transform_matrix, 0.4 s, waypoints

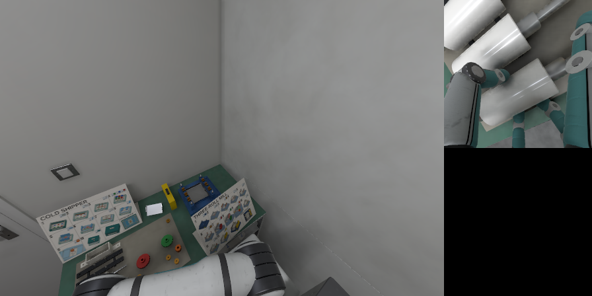R 383 561 34, 41 1 -91, -91 -2 -41, 49, tips 0 -33 146, 104 -34 137, 18 27 146, -18 27 146, -107 -35 135. Base. Camera 14 144 1033, 67 -44 -60, -55 -83 0
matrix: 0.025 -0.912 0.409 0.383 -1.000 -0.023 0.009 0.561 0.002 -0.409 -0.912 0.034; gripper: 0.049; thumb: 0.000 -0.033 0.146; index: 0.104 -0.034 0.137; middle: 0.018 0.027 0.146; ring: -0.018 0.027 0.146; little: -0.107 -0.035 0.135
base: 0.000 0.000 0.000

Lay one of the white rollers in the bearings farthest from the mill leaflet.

matrix: 0.026 -0.912 0.410 0.383 -1.000 -0.024 0.009 0.561 0.001 -0.410 -0.912 0.039; gripper: 0.035; thumb: 0.000 -0.007 0.133; index: 0.101 -0.032 0.140; middle: 0.007 0.009 0.137; ring: -0.008 0.007 0.136; little: -0.096 -0.031 0.142
